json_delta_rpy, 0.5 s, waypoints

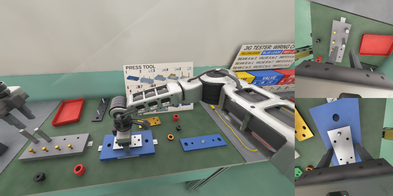R 367 54 40, 0 0 -100, -100 -1 0, 73. L 415 423 170, 0 0 -100, 100 2 0, 34. Base. Camera 126 -9 476, 78 -8 -62, -10 -99 0

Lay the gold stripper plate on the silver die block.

{"right": {"position": {"x": 2.5, "y": -3.8, "z": 24.9}, "rotation": {"roll": -0.1, "pitch": 0.1, "yaw": 0.0}, "grip": 0.67}, "left": {"position": {"x": -0.1, "y": 0.0, "z": 0.0}}, "base": {"forward": -0.2, "left": 0.0, "turn_left": 0.0}}
